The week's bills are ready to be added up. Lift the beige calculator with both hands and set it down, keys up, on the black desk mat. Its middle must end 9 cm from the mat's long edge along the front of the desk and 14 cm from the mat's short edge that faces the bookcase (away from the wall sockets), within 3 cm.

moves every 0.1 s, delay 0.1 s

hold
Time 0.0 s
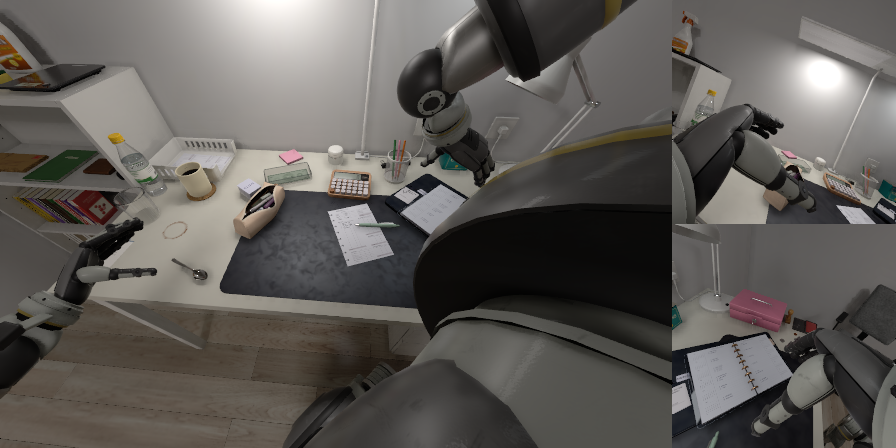C549 R556563344508592538597502476081t513490603i518589604m503590605r489590602l476588586e579470308 L414580308578523558548538421081t513510603i518411604m503411605r489410602l476412586e392564188 E460550

E506500
E518500
E527500
E523500
hold
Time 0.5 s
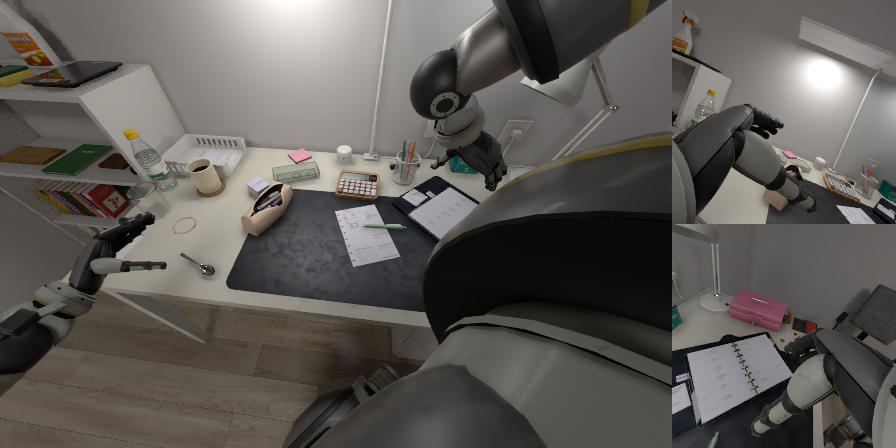C549 R562563341510592537595502470081t513490603i518589604m503590605r489590602l476588586e583470304 L419580312581523554543538418081t513510603i518411604m503411605r489410602l476412586e389564195 E463550

hold
hold
hold
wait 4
R500500501501501500500
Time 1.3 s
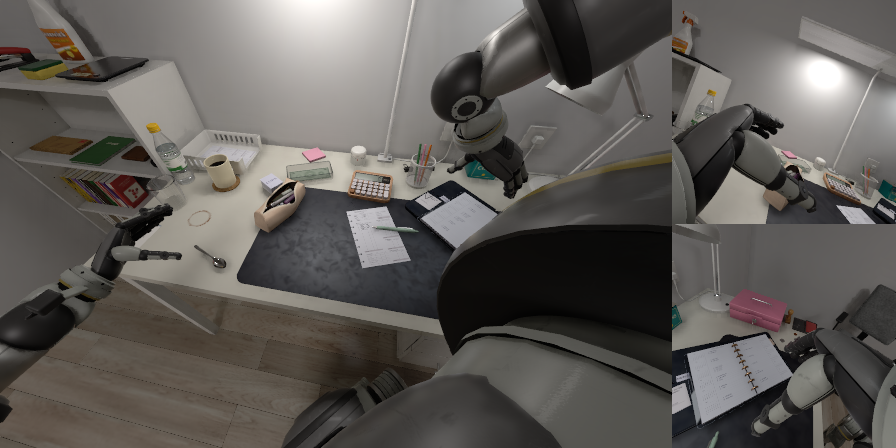C549 R567563338512592537594502466081t513490603i518589604m503590605r489590602l476588586e586470300 L423580316584523550539538416081t513510603i518411604m503411605r489410602l476412586e388564200 E466550

R500500502503503501500
R500500504504504502500
R500500505505506502500
R500499505507508502500e505505501
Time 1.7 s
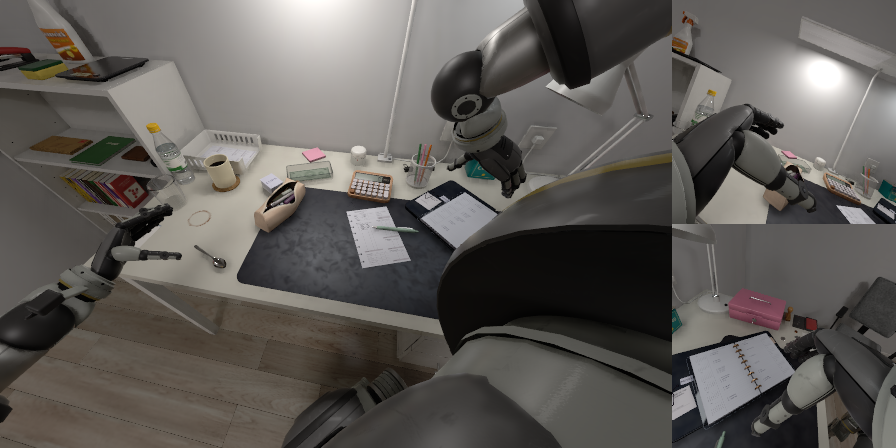C549 R567563340512590541591506460081t513490603i518589604m503590605r489590602l476588586e587470300 L422580316584523550539538416081t513510603i518411604m503411605r489410602l476412586e388564200 E466550

R500499506509509503500e507506501
R500500508510510504500e507506501
R501499508511512504500e506506502
R501499509512513505500e506507501
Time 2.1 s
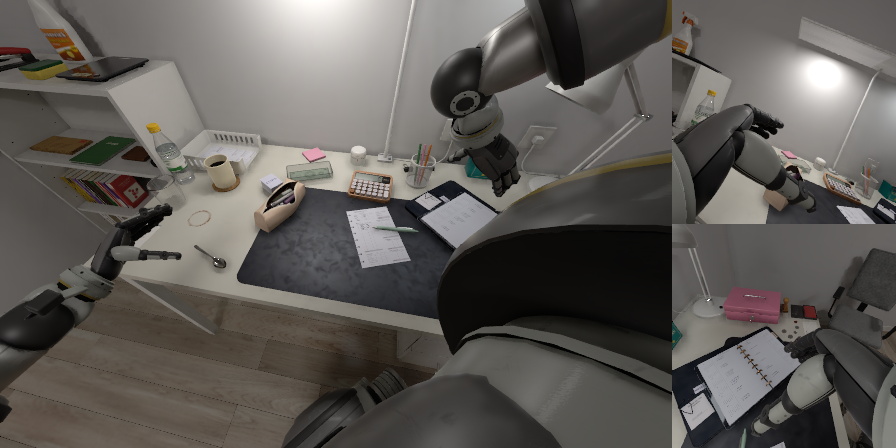C549 R567563343514585551585516450081t513490603i518589604m503590605r489590602l476588586e589472301 L422580316584523550539538416081t513510603i518411604m503411605r489410602l476412586e388564200 E466550

R501499510513515505500e507507501
R501499511514517506500e507509503
R501499511515518507500e508510502
R502499511515520507500e508510502
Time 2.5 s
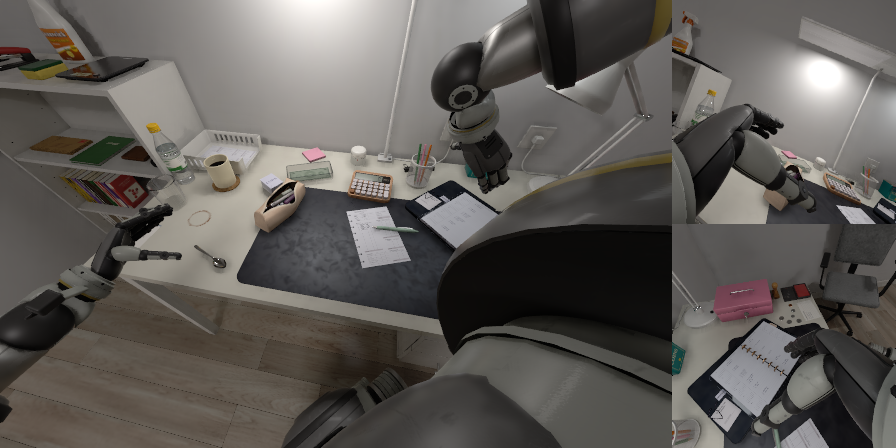C549 R568562348521575563569534436081t513490603i518589604m503590605r489590602l476588586e592476301 L422580316584523550539538416081t513510603i518411604m503411605r489410602l476412586e388565200 E466550

R503500511516522507500e508511503
R502500511517523508500e509512503
R502500511518524508500e509513503
R503500510518526509500e509514503
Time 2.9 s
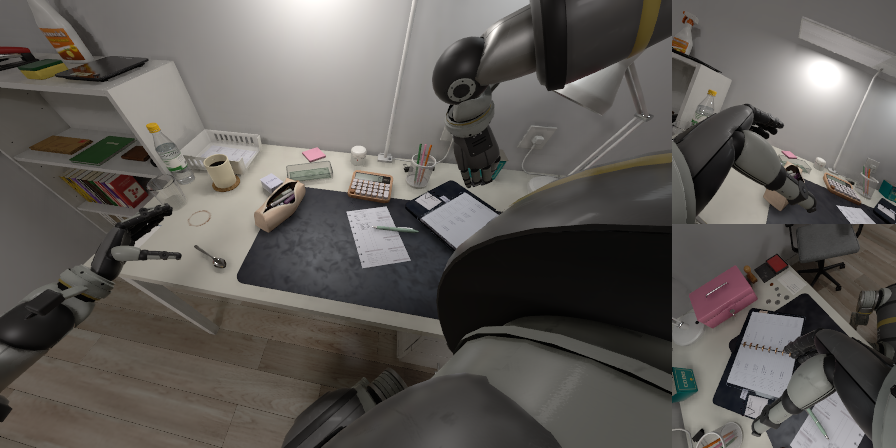C549 R569561353535562570541558429081t513490603i518589604m503590605r489590602l476588586e596480302 L422580316584523550539538416081t513510603i518411604m503411605r489410602l476412586e388564200 E466550

R503502510518527510500e509514502
R502502510518529510500e509515503
R502502509518530510500e508516504
R502503509518531511500e509517503
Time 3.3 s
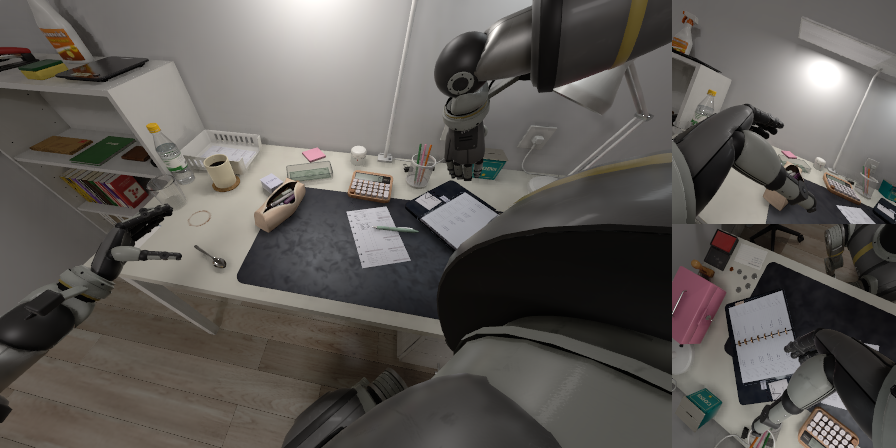C549 R571561357557550566502579439081t513490603i518589604m503590605r489590602l476588586e599487304 L423580316584523550539538416081t513510603i518411604m503411605r489410602l476412586e388564200 E466550

R501505508517533512500e509517503
R501506508517534512500e507518504
R500506509517535512500e507518504
R498507508516536512500e507519504
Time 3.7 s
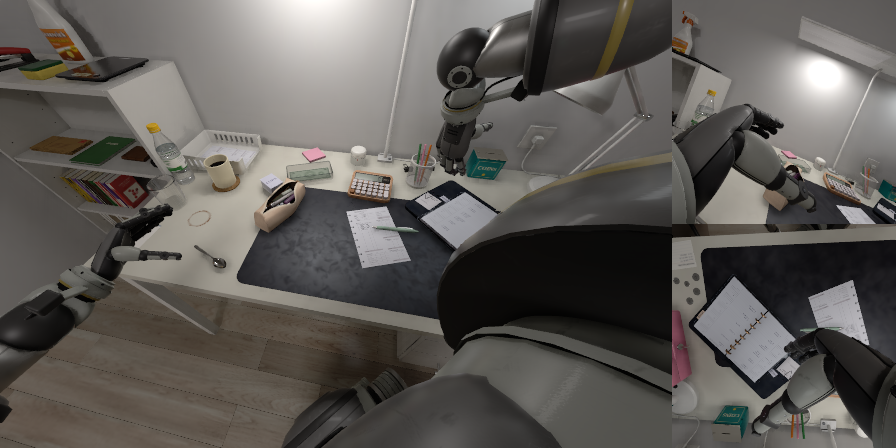C549 R572563360576547545463588470081t513490603i518589604m503590605r489590602l476588586e603494305 L423580316584523550539538416081t513510603i518411604m503411605r489410602l476412586e388564200 E466550

R497507507515536513500e506519504
R497509508515537513500e505520504
R495509509515538513500e505519503
R494510509513539513500e504520504
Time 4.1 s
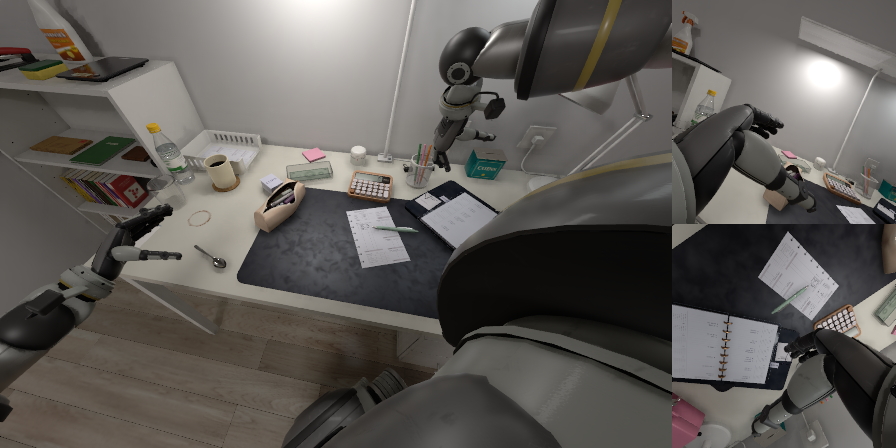C549 R571568363581558507442578524081t513490603i518589604m503590605r489590602l476588586e606505308 L423580316584523550539538416081t513510603i518411604m503411605r489410602l476412586e388564200 E466550

R493509510512539513500e504522504
R492510510512539513500e503521504
R491511511511539513500e501518504
R491510512510539513500e501519504
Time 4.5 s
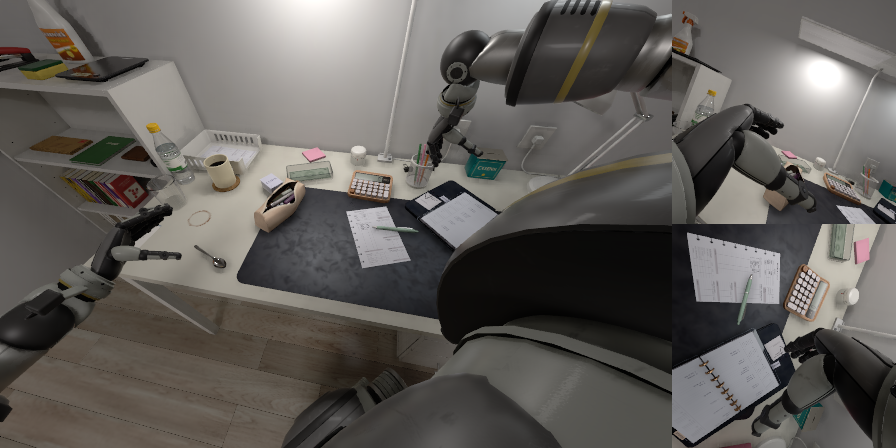C549 R567573366562574475456559567081t513490603i518589604m503590605r489590602l476588586e607514310 L422580316584523550539538416081t513510603i518411604m503411605r489410602l476412586e388564200 E466550

R491510513509539514500e500521504
R491509514508538513500e501520503
R491510514507538513500e499520504
R490510515506538512500e498518504
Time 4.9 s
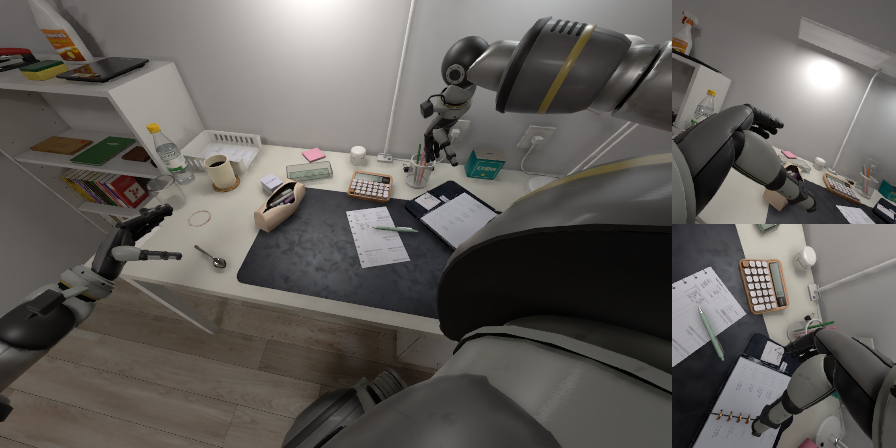C549 R562577371530586459487546588081t513490603i518589604m503590605r489590602l476588586e607521311 L422580316584523550539538416081t513510603i518411604m503411605r489410602l476412586e388564200 E466550

R491508515505537512500e498518504
R492509514505536512500e497517504
R493508515504535511500e497517503
R494509515503534511500
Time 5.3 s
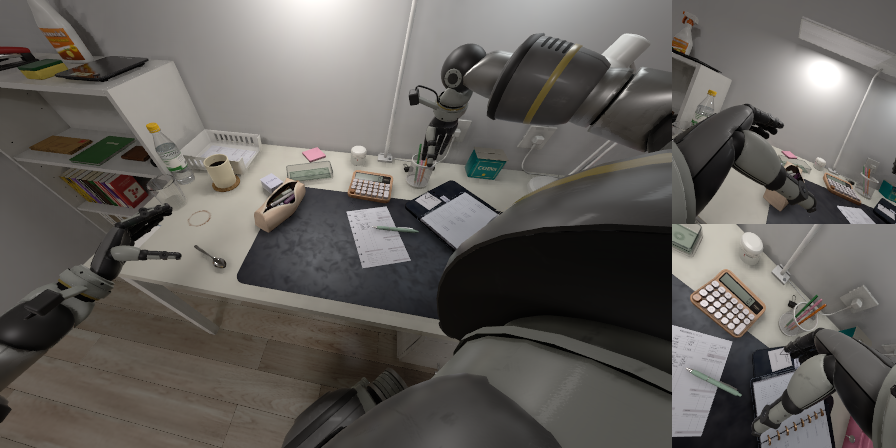C549 R557581377490591460529541586081t513490603i518589604m503590605r489590602l476588586e606529313 L422580316584523550539538416081t513510603i518411604m503411605r489410602l476412586e388564200 E466550

R494509515502533510500
R495507514502532510500
R496507513501530509500
R497508512500529509500
